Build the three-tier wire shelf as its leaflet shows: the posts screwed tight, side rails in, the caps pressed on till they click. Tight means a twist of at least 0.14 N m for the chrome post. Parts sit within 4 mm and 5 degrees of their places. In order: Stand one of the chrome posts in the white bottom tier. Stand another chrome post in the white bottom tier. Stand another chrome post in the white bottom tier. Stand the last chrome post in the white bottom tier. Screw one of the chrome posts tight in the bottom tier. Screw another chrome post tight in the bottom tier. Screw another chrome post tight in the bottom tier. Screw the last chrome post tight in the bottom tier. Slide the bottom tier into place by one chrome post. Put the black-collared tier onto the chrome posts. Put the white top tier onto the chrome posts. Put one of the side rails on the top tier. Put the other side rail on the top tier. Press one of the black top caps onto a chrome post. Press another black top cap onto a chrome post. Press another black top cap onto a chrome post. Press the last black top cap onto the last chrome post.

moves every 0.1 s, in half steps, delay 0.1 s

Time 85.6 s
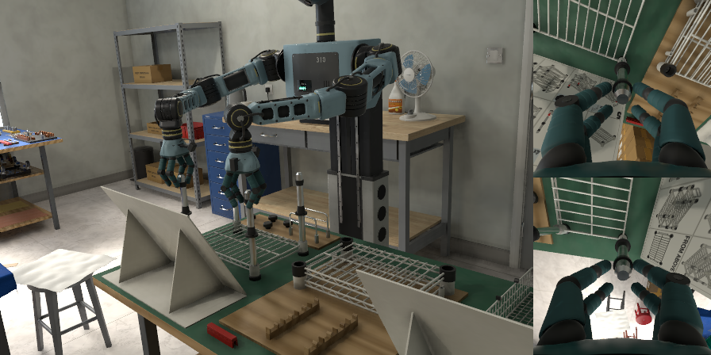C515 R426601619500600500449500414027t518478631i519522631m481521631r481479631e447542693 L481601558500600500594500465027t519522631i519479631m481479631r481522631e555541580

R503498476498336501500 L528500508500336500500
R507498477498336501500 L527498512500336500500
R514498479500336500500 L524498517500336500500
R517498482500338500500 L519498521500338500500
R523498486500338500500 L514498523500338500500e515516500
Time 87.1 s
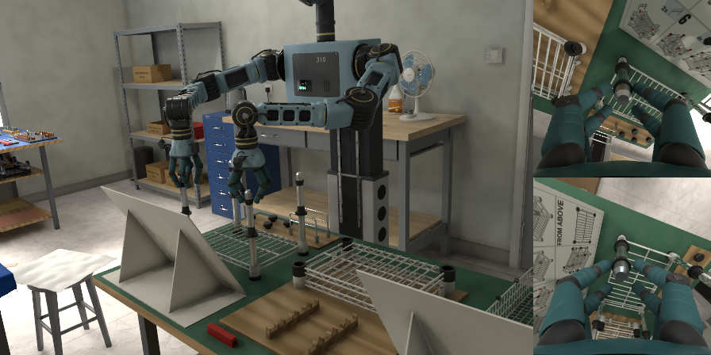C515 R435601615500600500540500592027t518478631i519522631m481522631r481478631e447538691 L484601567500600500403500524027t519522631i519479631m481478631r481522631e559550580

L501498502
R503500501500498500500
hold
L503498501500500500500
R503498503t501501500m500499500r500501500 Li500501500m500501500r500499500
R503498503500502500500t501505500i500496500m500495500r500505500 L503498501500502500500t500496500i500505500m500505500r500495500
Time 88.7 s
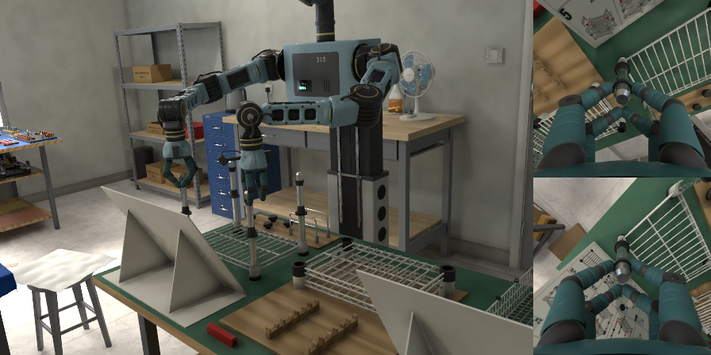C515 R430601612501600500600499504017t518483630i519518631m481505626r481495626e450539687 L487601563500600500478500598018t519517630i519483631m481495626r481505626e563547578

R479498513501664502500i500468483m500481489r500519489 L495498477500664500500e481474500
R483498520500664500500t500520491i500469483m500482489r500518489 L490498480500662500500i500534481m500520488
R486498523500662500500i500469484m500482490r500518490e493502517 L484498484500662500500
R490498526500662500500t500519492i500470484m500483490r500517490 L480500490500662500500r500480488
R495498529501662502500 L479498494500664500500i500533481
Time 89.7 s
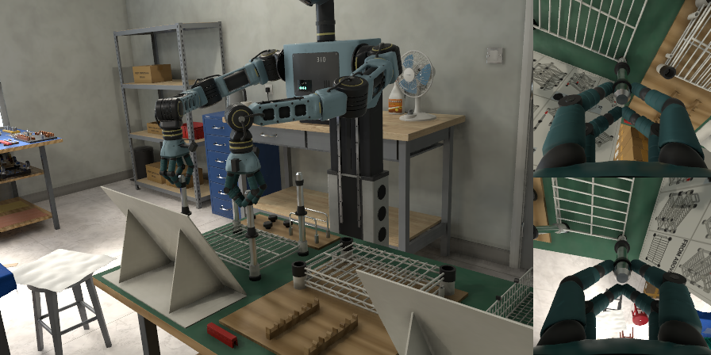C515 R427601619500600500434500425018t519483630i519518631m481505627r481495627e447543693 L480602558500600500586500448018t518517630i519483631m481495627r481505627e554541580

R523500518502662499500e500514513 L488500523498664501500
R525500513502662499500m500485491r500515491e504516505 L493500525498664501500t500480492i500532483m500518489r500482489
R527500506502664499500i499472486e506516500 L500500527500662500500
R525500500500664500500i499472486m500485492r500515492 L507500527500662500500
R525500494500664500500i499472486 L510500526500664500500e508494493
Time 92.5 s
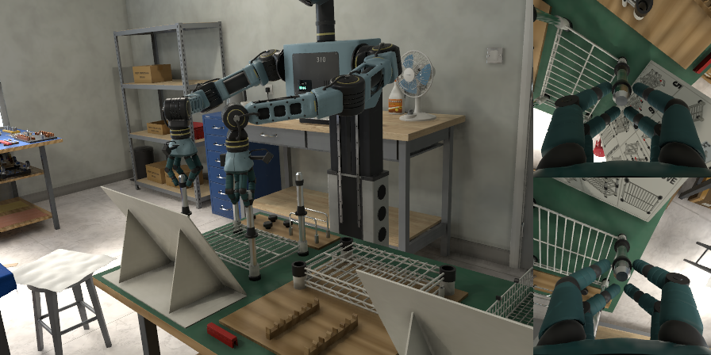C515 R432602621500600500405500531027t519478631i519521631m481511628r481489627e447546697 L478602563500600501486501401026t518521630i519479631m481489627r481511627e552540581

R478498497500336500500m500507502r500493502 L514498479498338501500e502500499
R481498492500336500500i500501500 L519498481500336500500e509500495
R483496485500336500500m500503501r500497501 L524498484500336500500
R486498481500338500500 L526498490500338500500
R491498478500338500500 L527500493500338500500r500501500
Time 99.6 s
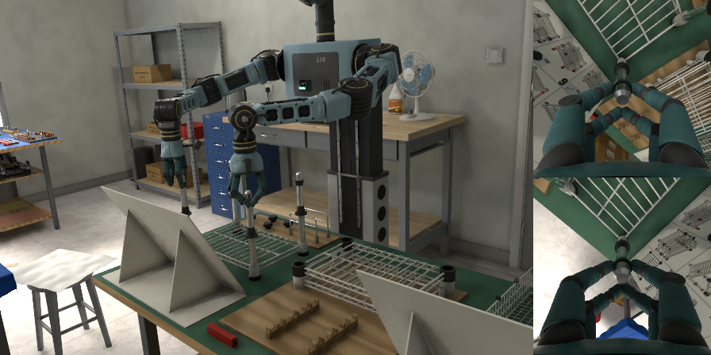C515 R426602617500600500495500400018t518483630i519518631m481505627r481495627e448542691 L483602558500600501599500514018t518517630i519483631m481495626r481505626e557542579

R502494512500524500500 Li501537476
R502494514500538500500 Li501537476
R502496514500544500500 Li501536476
R502496514502546499500 Li501536477
R504496511502546499500 Li501536477
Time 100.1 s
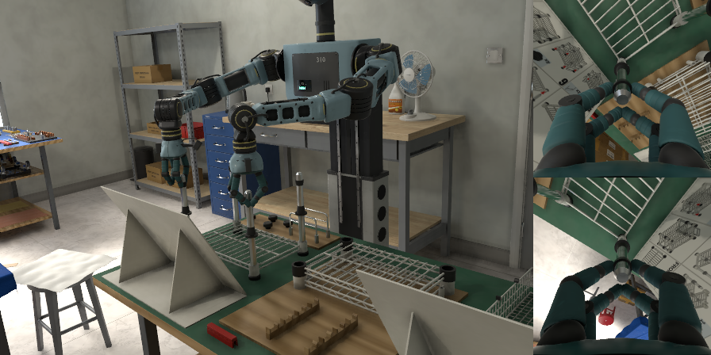C515 R426602618500600499476499403018t518483630i519518631m481505627r481495627e448542692 L483602558500600501599500514018t518517630i519483630m481495626r481505626e557542579

R504496511502546499500 Li501537477
R504496513500548500500 Li501537477
R506496513500548500500 Li501537477
R506496513500548500500 Li501537476
R506496513500548500500t501524489i499460474 Li501537476
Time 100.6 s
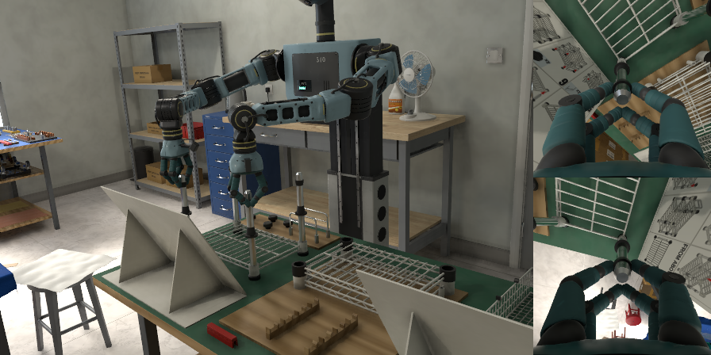C515 R427602619500600500447500415018t518483630i519518631m481505627r481495627e447544694 L483602558500600501599500514018t518517630i519483631m481495626r481505626e557542579

R506496511500548500500e498498501 Li501537476
R506496511502548499500 Li501537476
R507496510502548499500 Lt500476490i501537476
R503498503500498500500 L503498503i501537476
Li502537476
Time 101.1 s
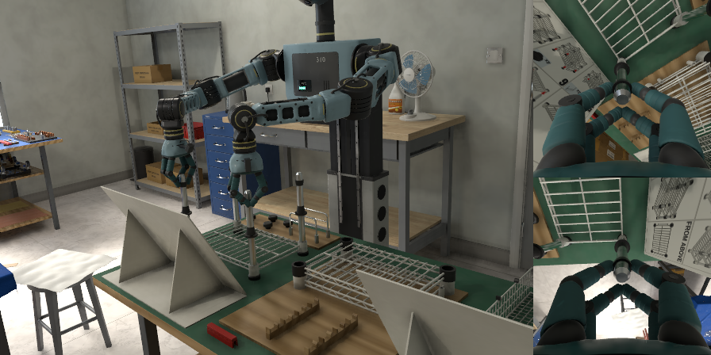C515 R428602621500600500423500436018t518483630i519517631m481505627r481495627e447544695 L483602558500600501599500514018t518517630i519483631m481495626r481505626e557542579

Li502537476
Lt500476489i502537476
Li502537476
R503496503500500500500 Li502537476
R505496503500510500500 L507496502500510500500i502537476
R506494505500524500500 L506494500499524503500i502537476
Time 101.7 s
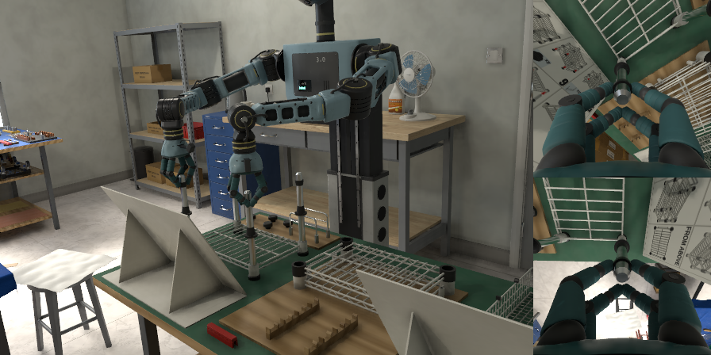C515 R427602620500600500430500429018t519483630i519517631m481505627r481495627e447544695 L483602558500600501599500514018t519517630i519483631m481495626r481505626e557542579

R508494506500538500500 L504494501499538503500i502537476
R509494508500544500500 L502494499498544501500i502537476
R506496506500538500500 L502496499500538500500i502537476
Li502537476
L504498501500514500500i502537476
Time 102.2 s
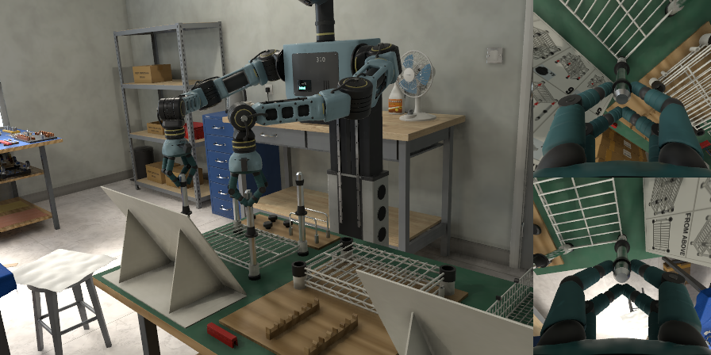C515 R428601621500600500417500445018t518483631i519517631m481505627r481495627e447545696 L482601558500600500600500494018t520517630i519483631m481495626r481505626e557542579

Li502538476
Lt498478490i502538476
Li502538476
L505498503500500500500i502538476
Li503538476
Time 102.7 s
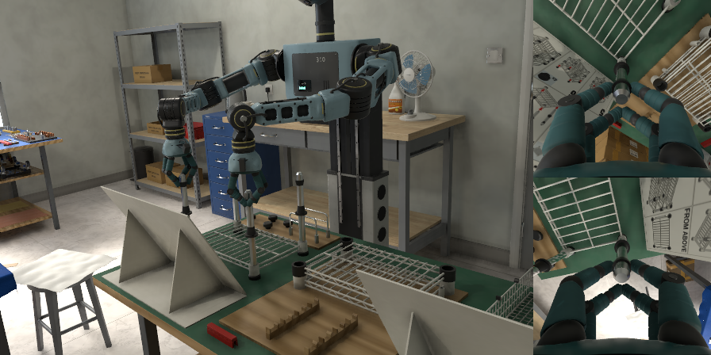C515 R428601621500600500415500448018t517483631i519517631m481505627r481495627e447545696 L482602558500600500599500489018t519517630i519482631m481495626r481505626e557542579

Li503538475
Li503538475
Rt501519492i499468483m500481488r500519488 Lt499483493i502530483m500517490r500483490
R501496504500500500500t500507498i500488496m500493497r500507497 L506496500500500500500t500494498i501511496m500506497r500494497
R501496504500496500500t500499500i500501500m500502500r500498500 L506496500500496500500t500501500i500499500m500498500r500502500
R501496504500494500500t500497500i500503500m500504500r500496500 L506494500500494500500t500503500i500497500m500496500r500504500
R503496503500494500500t500495500i500505500m500506500r500494500 Lt500506500i500496500m500494500r500506500
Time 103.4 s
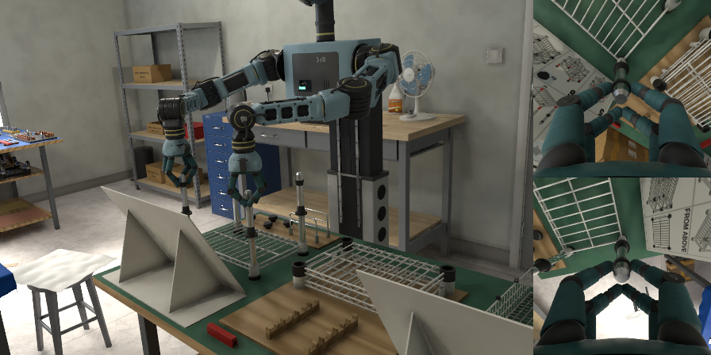C515 R428601621500600500415500448019t517482631i519518631m481506627r481494627e447545696 L482602558500600500600500490020t519517630i519481631m481495626r481506626e557542579

R503494503t501493500i500506499m500513502r500487502 L505494503t500507501i500496500m500488503r500512503
R503490503t501496500i500506499m500514503r500486503 L503490503500498500500t500505501i500496500m500487504r500513504
R503480501t501499500i500502500m500512503r500488503 L503482501i500498500m500488504r500511504
R503466501500498500500 L501468502i500501500r500508503
R503438503500496500500 L503442503500498500500
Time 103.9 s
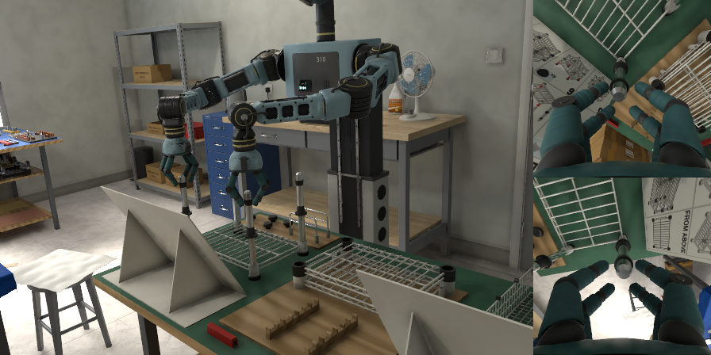C515 R428600621500600500416500445033t518475631i519525631m481520630r481480630e447544696 L483600558500600500600500493034t519524631i519474631m481481630r481519630e557542579

R508416506500486500500i500499500m500502501r500498501 L509422508500490500500m500497501
R519420515500450500500 L527422527500458500500r500501500
R535440525500410500500 L547436550500422500500
R546468534500374500500e485486532 L567462571500388500500e571512471
R554484537500356500500e486490536 L579482582500366500500
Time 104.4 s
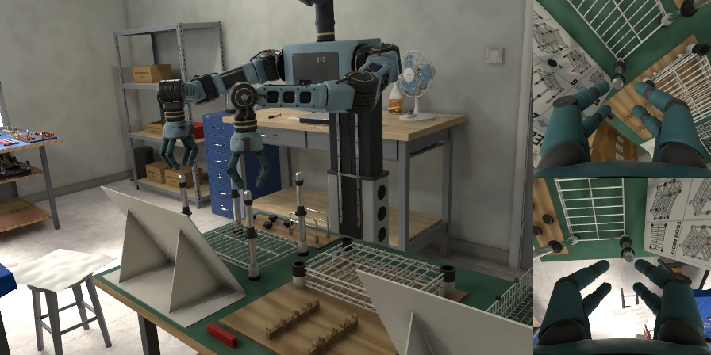C515 R430587623500600500430500429032t518476631i519524631m481524631r481476631e445540698 L485588561500600500599500510032t519524631i519476631m481476631r481524631e561539576

R554494539502348499500e489494537 L585494588502356499500
R555498541502346499500e491498537 L587500590502352499500
R555502541502346499500e492498534 L587502590504352499500
R557502541502346499500e492494534 L585502590504352499500
R556502539502344499500 L585502590504352499500e560518496
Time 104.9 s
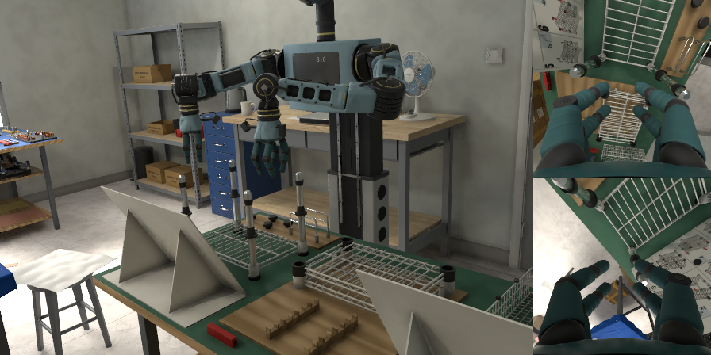C515 R440585630499600499522500402031t518476631i519524631m481524631r481476631e442539707 L501586577499600499550501587032t519524631i519476631m481476631r481524631e577543572

R556500539502344499500 L585502590502352499500e558510496
R556500539502346499500 L583502589502356499500e552508498
R555500541502346499500 L579502584504364499500
R555502541502346499500 L564502568504390499500
R555500541502346499500 L547502550504418499500
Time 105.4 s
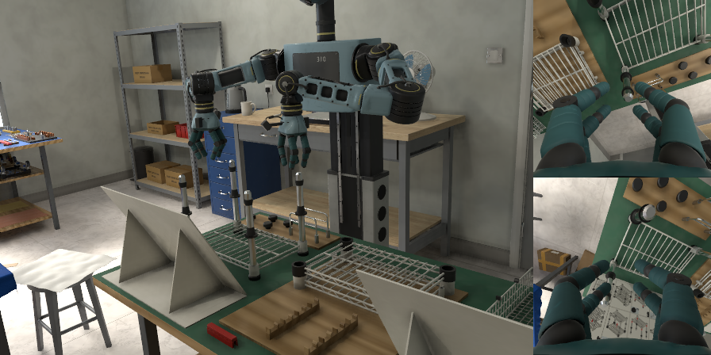C515 R451586637499600499596501471031t518476631i519524631m481524631r481476631e441537713 L516586594499600499456500590032t519524631i519476631m481476631r481524631e588546571

R554500539502346499500 L529502531501452497500
R554500539502346499500 L516500516501476497500
R554500539502346499500
R554500539502346499500
R554500537502350499500e497492518
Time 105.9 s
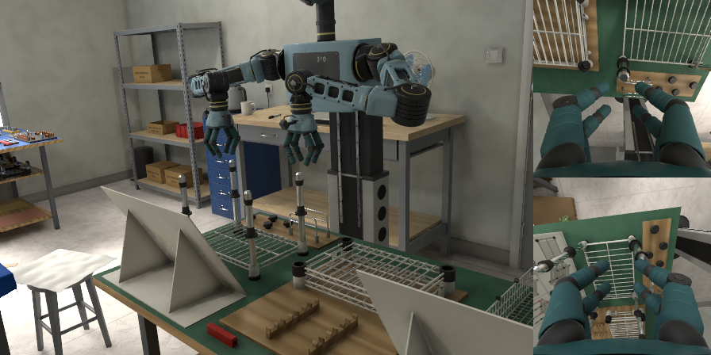C515 R462586645500600500572501569031t518476631i519524631m481524631r481476631e440537718 L522586601500600500426500568032t519524631i519476631m481476631r481524631e591548572

R551500536500358500500e499490515
R541500531500384500500
R531500524502416499500
R519500515502450499500 L501500502
hold
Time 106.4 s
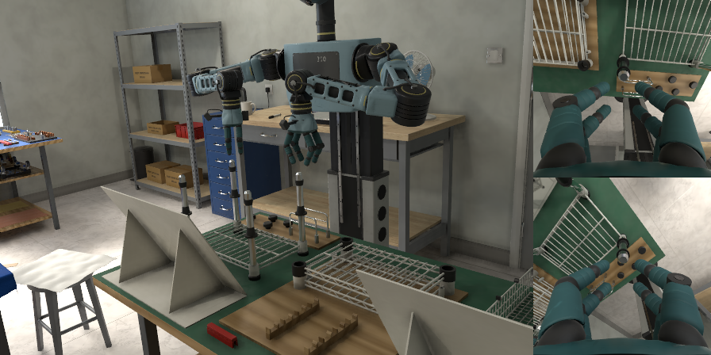C515 R471586651499600499491501600031t518476631i519524631m481524631r481476631e440536722 L523586601500600500426500568032t519524631i519476631m481476631r481524631e591548572

hold
hold
hold
R501506502 L501506502
R501516502 L500516500
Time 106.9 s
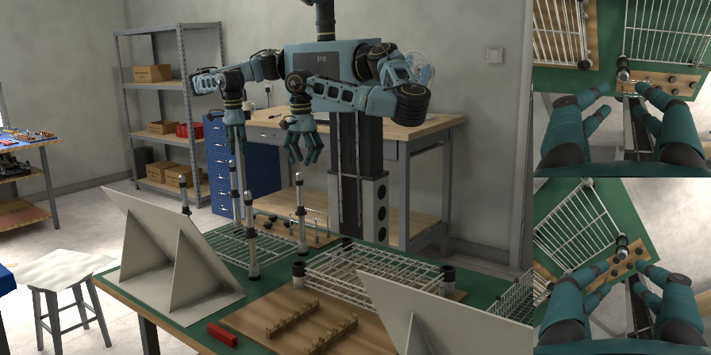C515 R472586652500600500481500598031t518476631i519524631m481524631r481476631e440536722 L522586601500600500426500568032t519524631i519476631m481476631r481524631e591548572

R501532504 L500532500
R501548504 L500548500
R501558504 L500558500
R501560504 L501560502
R503550503 L503550501
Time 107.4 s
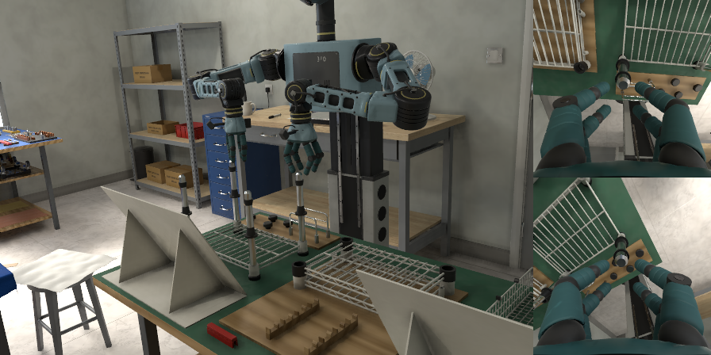C515 R472594653500600501481499598031t518476631i519524631m481524631r481476631e441538722 L522594600500600500426500568032t519524631i519476631m481476631r481524631e592550573

R503536501 L503536501
R503520501
hold
hold
hold
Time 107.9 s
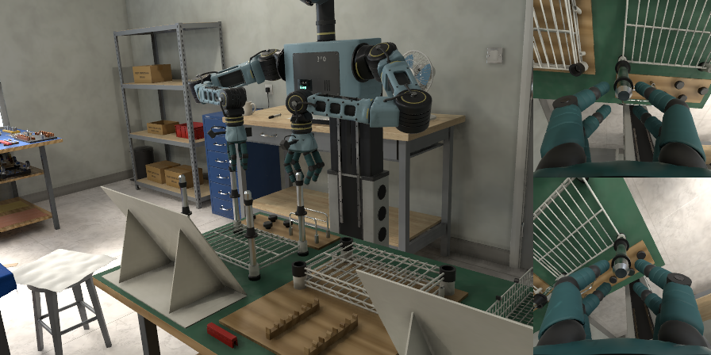C515 R472600653500600500481500598031t518476631i519524631m481524631r481476631e441541723 L522600600500600500426500568032t519524631i519476631m481476631r481524631e593553574

hold
R503500501500504500500t500505500i500495500m500495500r500505500 L503500501500504500500t500494500i500505500m500505500r500495500
R502500499500514500500 L502500499500514500500
R501500491500556500500i500495500m500495500r500505500 L506500494500556500500t500494500i500505500m500505500r500495500
R499500484500602500500t501500500i500495500m500495500r500505500 L510500486500602500500t500499500i500505500m500505500r500495500
R496500480498638501500i500495500m500495500r500505500 L512500479500638500500i500505500m500505500r500495500e515474489
R493500479498654501500t500501500i500499500m500498500r500501500 L510500478500654500500t500497499i500502500m500501500r500499500e513468488
